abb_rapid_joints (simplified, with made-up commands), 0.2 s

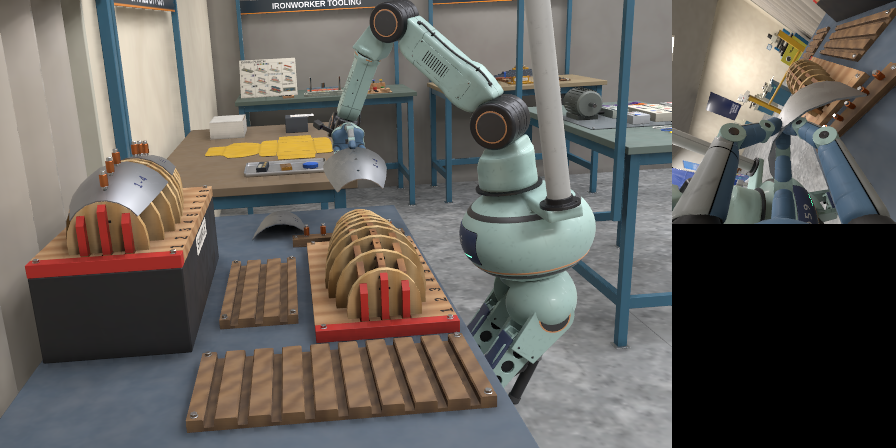R joints 39 35 110 54 106 19, 337 -47 200, -1 100 -9, 0 -9 -100, 0, tips 0 -10 145, 4 2 145, -5 2 145. Torso joints 262. Base. Camera 505 1695 517, -6 -96 -28, -100 8 -5
MoveAbsJ [38.9,35.0,110.4,54.2,106.1,18.9], v10, fine, tool0;
g_MoveTo 0.0;
Set_thumb [0.0,-10.4,145.1];
Set_index [4.1,1.9,145.3];
Set_middle [-5.4,1.8,145.1];
Set_torso [262.3];
Set_base [0.0,0.0,0.0];

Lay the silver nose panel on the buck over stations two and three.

MoveAbsJ [32.3,30.3,115.9,60.6,104.1,20.6], v400, fine, tool0;
g_MoveTo 28.9;
Set_thumb [0.0,11.9,130.5];
Set_index [-25.3,-14.3,118.1];
Set_middle [23.2,-13.3,118.9];
Set_base [0.0,0.1,0.0];
